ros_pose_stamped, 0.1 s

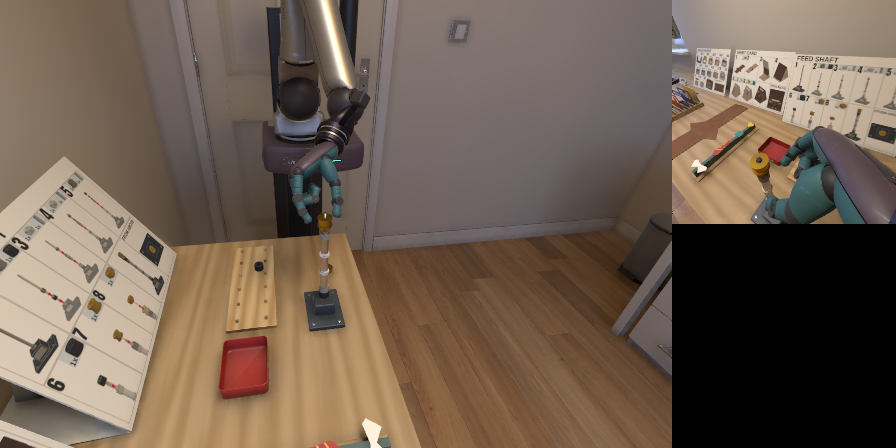R 504 -1 212, 63 16 -76, 27 -96 3, 25, tips 15 19 125, 15 75 126, 6 43 74, -10 40 66, -21 39 60. Camera 1030 -80 533, -82 17 -54, 18 98 3
pose: {position: {x: 0.5036, y: -0.0013, z: 0.2116}, orientation: {x: -0.928, y: -0.134, z: -0.346, w: 0.034}}
gripper: {position: 0.0254}
thumb: {thumb_x: 0.0147, thumb_y: 0.0186, thumb_z: 0.1248}
index: {index_x: 0.0150, index_y: 0.0748, index_z: 0.1256}
middle: {middle_x: 0.0062, middle_y: 0.0431, middle_z: 0.0743}
ring: {ring_x: -0.0101, ring_y: 0.0404, ring_z: 0.0659}
little: {little_x: -0.0210, little_y: 0.0391, little_z: 0.0596}

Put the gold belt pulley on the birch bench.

pose: {position: {x: 0.5315, y: -0.0032, z: 0.2225}, orientation: {x: -0.922, y: -0.098, z: -0.374, w: 0.037}}
gripper: {position: 0.0252}
thumb: {thumb_x: 0.0148, thumb_y: 0.0179, thumb_z: 0.1247}
index: {index_x: 0.0150, index_y: 0.0752, index_z: 0.1255}
middle: {middle_x: 0.0062, middle_y: 0.0434, middle_z: 0.0738}
ring: {ring_x: -0.0101, ring_y: 0.0403, ring_z: 0.0658}
little: {little_x: -0.0211, little_y: 0.0392, little_z: 0.0593}
